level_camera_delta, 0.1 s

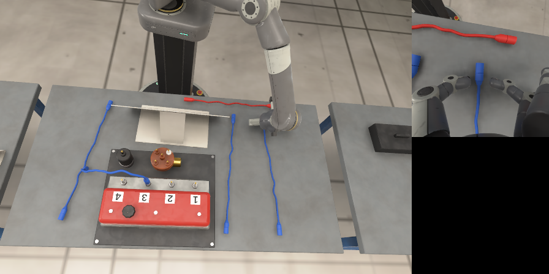R 393 1032 572, 4 90 42, 100 -7 5, 37, tips 0 -32 158, 30 125 157, 0 29 160, -30 124 157. Base. Camera 1055, 10 90 42, 99 -11 0

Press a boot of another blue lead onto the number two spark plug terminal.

R500513502500500500501t500500501i500500500m500500500r500500500
